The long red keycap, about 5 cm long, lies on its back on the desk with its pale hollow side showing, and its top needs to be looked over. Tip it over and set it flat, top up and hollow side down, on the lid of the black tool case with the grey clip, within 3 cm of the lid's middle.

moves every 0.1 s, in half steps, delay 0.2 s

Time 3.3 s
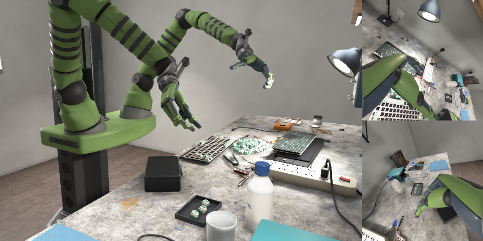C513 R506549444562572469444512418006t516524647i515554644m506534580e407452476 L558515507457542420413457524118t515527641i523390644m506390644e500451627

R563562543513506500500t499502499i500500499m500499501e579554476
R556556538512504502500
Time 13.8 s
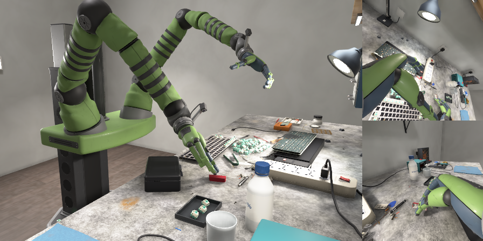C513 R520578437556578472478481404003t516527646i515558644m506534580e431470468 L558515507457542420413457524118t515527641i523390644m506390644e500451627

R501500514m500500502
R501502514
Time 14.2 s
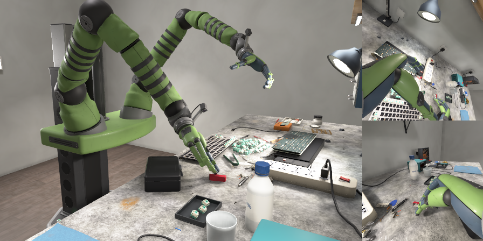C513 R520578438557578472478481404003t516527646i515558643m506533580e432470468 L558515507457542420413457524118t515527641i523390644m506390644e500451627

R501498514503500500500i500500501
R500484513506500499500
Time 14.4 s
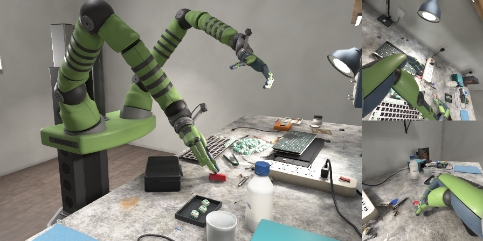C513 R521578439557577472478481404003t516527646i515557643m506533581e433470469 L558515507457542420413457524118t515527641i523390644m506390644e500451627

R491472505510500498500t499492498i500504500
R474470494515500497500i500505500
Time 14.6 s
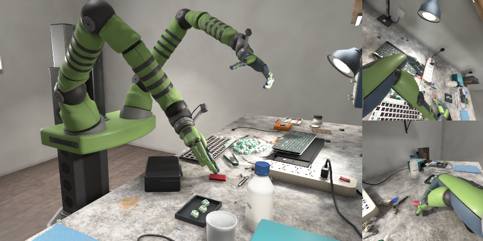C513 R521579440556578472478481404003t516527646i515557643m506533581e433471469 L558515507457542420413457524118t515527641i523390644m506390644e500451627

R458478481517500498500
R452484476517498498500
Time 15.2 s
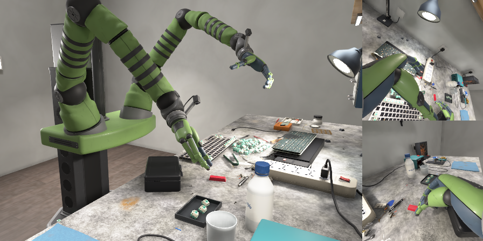C513 R514575438558579481479493403006t517527646i515563644m506533581e422464468 L558515507457542420413457524118t515527641i523390644m506390644e500451627

hold
hold
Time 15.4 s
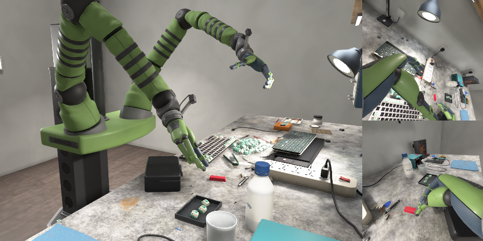C513 R512574437558580483479495402007t517526646i515563644m506533581e419463468 L558515507457542420413457524118t515527641i523390644m506390644e500451627

hold
hold
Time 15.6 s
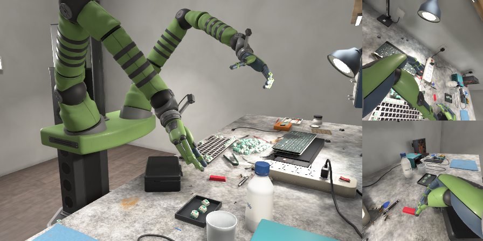C513 R511574436558580484479497402007t517526646i515563644m506533581e418462468 L558515507457542420413457524118t515527641i523390644m506390644e500451627

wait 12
Rt498493499
hold
hold
R513502500
R528508500e522520489
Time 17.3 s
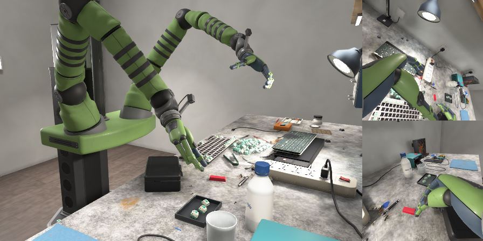C513 R511574436558580484479496402009t517524647i515563644m506533581e418462468 L558515507457542420413457524118t515527641i523390644m506390644e500451627

R545514498t499496498
R551518498
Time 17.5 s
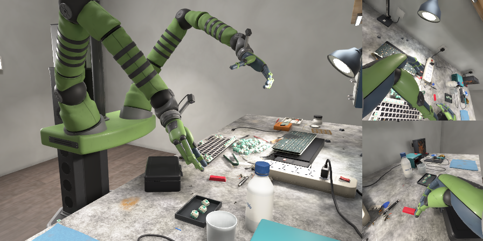C513 R511574436558580484479496402010t517523647i515563644m506533581e419463468 L558515507457542420413457524118t515527641i523390644m506390644e500451627

R544524497m500501501
R531528500
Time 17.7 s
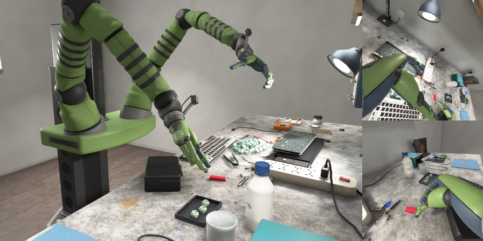C513 R514576436558580484479497402010t517523647i515563644m506533581e421465467 L558515507457542420413457524118t515527641i523390644m506390644e500451627

R517526498
R508520499
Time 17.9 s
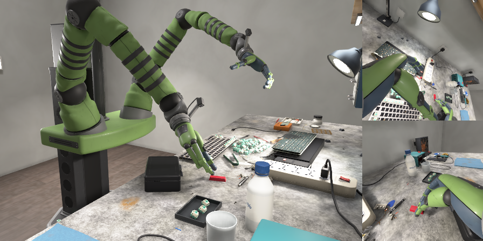C513 R519577436558580485479497402008t517525647i515563644m506533582e425467466 L558515506457542420413457524118t515527641i523390644m506390644e500451627

R503512500
hold
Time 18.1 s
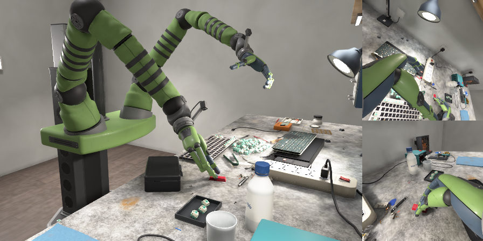C513 R521580436558580484479497402008t517525647i515563644m506534582e427470465 L558515506457542420413457524118t515527641i523390644m506390644e500451627

hold
Rt499503498i500496500
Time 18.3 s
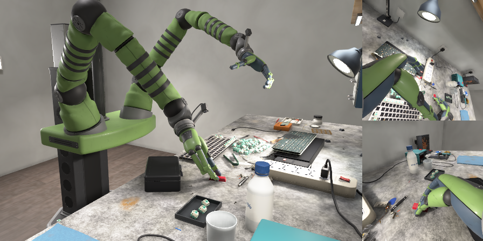C513 R521582436558580484479496402008t517525647i515563644m506534582e428471465 L558515507457542420413457524118t515527641i523390644m506390644e500451627

Rt499505498i500494500
Rt499505498i500494500
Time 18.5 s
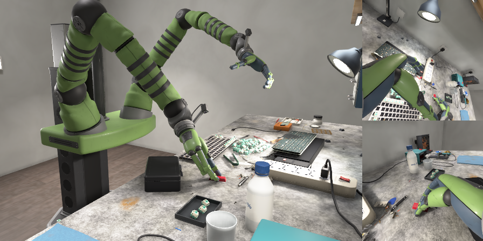C513 R521582436558580484479496402008t517525647i515563644m506534582e428471465 L558515507457542420413457524118t515527641i523390644m506390644e500451627

Rt498500498i500497499
Rt498502499i500495498m500500499
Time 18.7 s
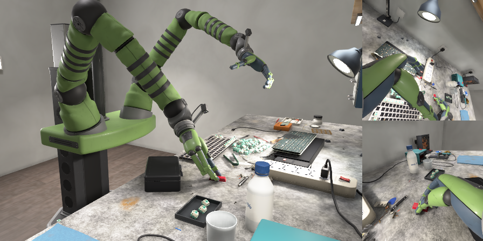C513 R521582436558580484479496402001t517532646i515560644m506534582e428471465 L558515507457542420413457524118t515527641i523390644m506390644e500451627

Rm500500497
hold
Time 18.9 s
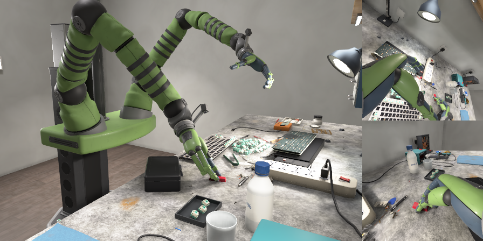C513 R521582436558580484479496402000t518534646i515560645m506534582e428471465 L558515507457542420413457524118t515527641i523390644m506390644e500451627

Rm500500496
R499498502
R499492502t498501500m501500496
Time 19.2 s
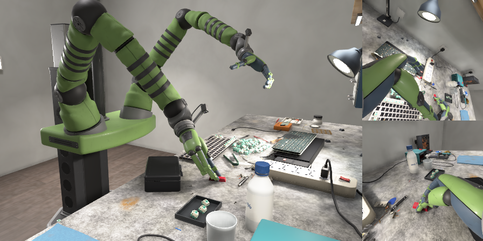C513 R521582436558580484479496402000t517534646i515559644m506535580e428471465 L558515507457542420413457524118t515527641i523390644m506390644e500451627

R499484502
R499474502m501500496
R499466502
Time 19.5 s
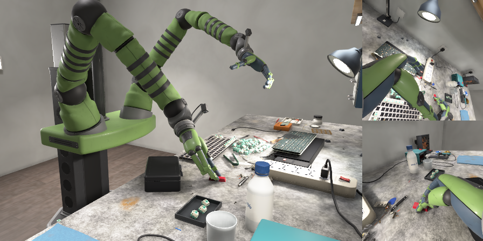C513 R521581436558580484479496402000t517534646i515559644m506535579e428471465 L558515507457542420413457524118t515527641i523390644m506390644e500451627

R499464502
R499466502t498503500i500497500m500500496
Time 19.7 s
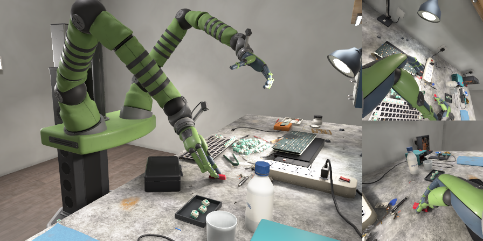C513 R521579436558580484479497402000t517534646i515557644m507535578e427470465 L558515507457542420413457524118t515527641i523390644m506390644e500451627

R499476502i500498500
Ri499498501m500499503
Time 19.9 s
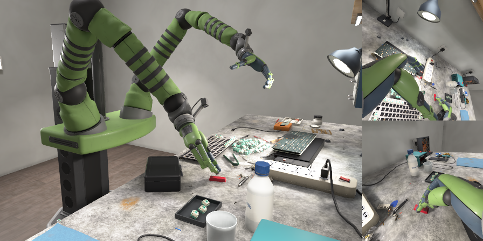C513 R521577436558580484479497402000t517535646i515555643m507535578e426468466 L558515507457542420413457524118t515527641i523390644m506390644e500451627

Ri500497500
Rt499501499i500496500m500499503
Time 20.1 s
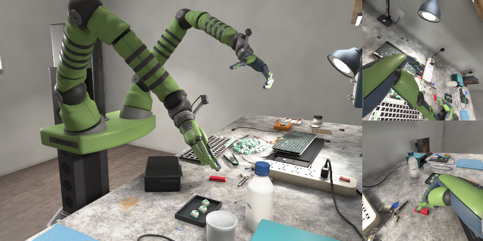C513 R521575436558580484479496402000t516537646i515554643m506535577e425467467 L558515507457542420413457524118t515527641i523390644m506390644e500451627

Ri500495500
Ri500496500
